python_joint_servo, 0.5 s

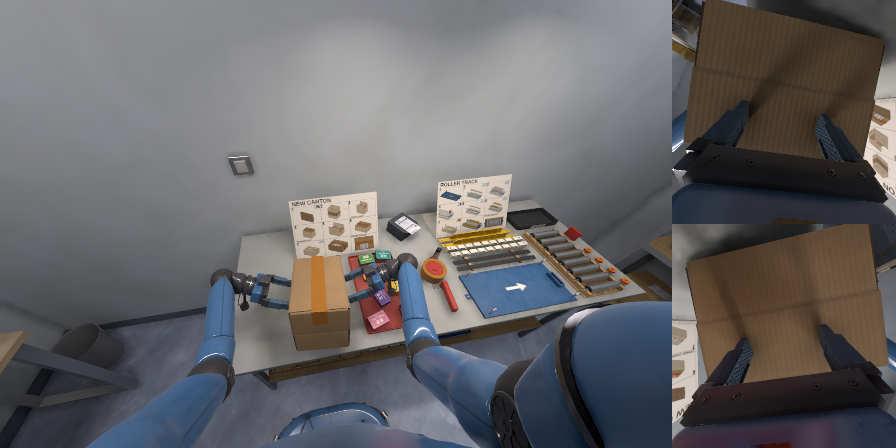R joints 15 15 71 64 -105 -83, 499 -129 181, -5 91 -40, -96 7 28, 94. L joints 9 21 62 63 -106 -87, 512 91 180, -18 -90 -40, 96 -6 -28, 94. Torso joints 824. Base. Camera 111 -14 932, 69 -12 -72, -17 -99 0
right.servo_j([0.266, 0.264, 1.244, 1.121, -1.838, -1.455])
right.gripper.move(0.094)
left.servo_j([0.159, 0.370, 1.086, 1.103, -1.843, -1.519])
left.gripper.move(0.094)
torso.move(0.824)
base.move(0.000, 0.000, 0.000)

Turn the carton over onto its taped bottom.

right.servo_j([0.309, 0.254, 1.046, 1.486, -1.816, -0.907])
left.servo_j([0.202, 0.351, 0.903, 1.470, -1.822, -0.955])
